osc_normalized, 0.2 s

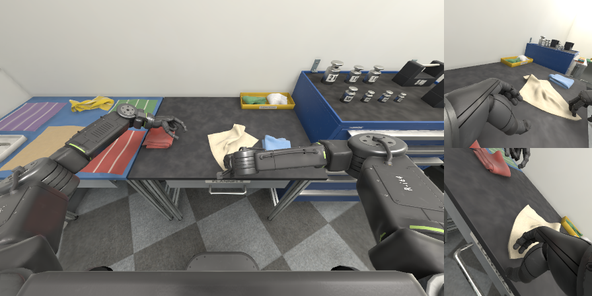R 450 -31 816, -5 -1 -100, 96 27 -5, 35, tips 13 15 104, 20 63 105, 5 64 105, -8 34 55, -18 33 51. L 583 177 901, -38 -67 -64, -87 50 0, 37, tips 13 -15 104, 20 -64 106, 5 -64 105, -8 -34 55, -18 -33 50. Base. Head 0 50. Camera 131 1 1347, 64 0 -77, 0 -100 0

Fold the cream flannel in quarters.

[-0.053, 0.000, 0.000, 0.000, 0.000, 0.000, 0.12, 0.000, 0.000, 0.000, -0.007, 0.005, 0.000, 0.000, 0.000, 0.000, 0.000, 0.000, 0.000, 0.000, 0.000, 0.000, 0.000, 0.000, 0.000, 0.000, 0.000, 0.000, 0.09, 0.000, 0.000, 0.000, 0.000, 0.000, 0.000, 0.000, 0.000, 0.000, 0.000, 0.000, 0.000, 0.000, 0.000, 0.000, 0.000, 0.000, 0.000, 0.000, 0.000]
